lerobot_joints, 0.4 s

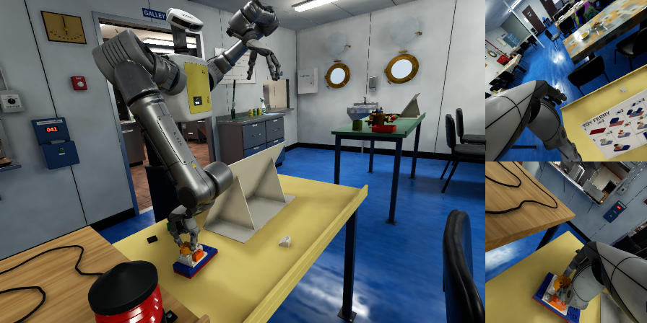R joints 61 80 -122 80 -59 65 4, 316 -553 82, -2 1 -100, -98 18 2, 14, tips 15 29 133, 16 70 135, 7 49 68, -11 47 60. L joints 122 44 -81 115 -87 78 -94, 433 -42 542, -9 5 -99, -97 21 10, 104, tips 9 10 133, 25 -112 135, 6 -113 135, -11 -113 131. Torso joints 821. Base. Camera 683 -1054 477, -32 91 -27, 95 31 -8
{"right_j1.pos": 60.9, "right_j2.pos": 79.8, "right_j3.pos": -122.2, "right_j4.pos": 80.5, "right_j5.pos": -59.5, "right_j6.pos": 65.3, "right_j7.pos": 3.6, "right_grip.pos": 13, "right_thumb_x.pos": 15.1, "right_thumb_y.pos": 29.2, "right_thumb_z.pos": 133.3, "right_index_x.pos": 16.3, "right_index_y.pos": 69.8, "right_index_z.pos": 134.7, "right_middle_x.pos": 7.4, "right_middle_y.pos": 48.7, "right_middle_z.pos": 67.6, "right_ring_x.pos": -11.5, "right_ring_y.pos": 47.0, "right_ring_z.pos": 60.1, "left_j1.pos": 121.6, "left_j2.pos": 44.0, "left_j3.pos": -81.0, "left_j4.pos": 114.5, "left_j5.pos": -87.0, "left_j6.pos": 78.4, "left_j7.pos": -94.4, "left_grip.pos": 100, "left_thumb_x.pos": 8.8, "left_thumb_y.pos": 9.9, "left_thumb_z.pos": 133.1, "left_index_x.pos": 24.9, "left_index_y.pos": -112.5, "left_index_z.pos": 134.8, "left_middle_x.pos": 6.5, "left_middle_y.pos": -112.6, "left_middle_z.pos": 135.3, "left_ring_x.pos": -11.4, "left_ring_y.pos": -113.2, "left_ring_z.pos": 131.3, "t1.pos": 821.3, "forward.pos": 0.0, "left.pos": 0.0, "turn_left.pos": 0.0}

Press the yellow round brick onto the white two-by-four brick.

{"right_j1.pos": 60.0, "right_j2.pos": 79.0, "right_j3.pos": -122.1, "right_j4.pos": 79.8, "right_j5.pos": -59.3, "right_j6.pos": 64.6, "right_j7.pos": 3.5, "right_grip.pos": 0, "right_thumb_x.pos": 17.1, "right_thumb_y.pos": 67.1, "right_thumb_z.pos": 116.4, "right_index_x.pos": 24.1, "right_index_y.pos": 31.7, "right_index_z.pos": 116.0, "right_middle_x.pos": 7.4, "right_middle_y.pos": 47.9, "right_middle_z.pos": 68.3, "right_ring_x.pos": -11.5, "right_ring_y.pos": 47.1, "right_ring_z.pos": 60.1, "left_j1.pos": 121.6, "left_j2.pos": 44.0, "left_j3.pos": -81.0, "left_j4.pos": 114.5, "left_j5.pos": -87.0, "left_j6.pos": 78.4, "left_j7.pos": -94.4, "left_grip.pos": 100, "left_thumb_x.pos": 8.8, "left_thumb_y.pos": 9.9, "left_thumb_z.pos": 133.1, "left_index_x.pos": 24.9, "left_index_y.pos": -112.5, "left_index_z.pos": 134.8, "left_middle_x.pos": 6.5, "left_middle_y.pos": -112.5, "left_middle_z.pos": 135.3, "left_ring_x.pos": -11.4, "left_ring_y.pos": -113.2, "left_ring_z.pos": 131.3, "t1.pos": 821.3, "forward.pos": 0.0, "left.pos": 0.0, "turn_left.pos": 0.0}
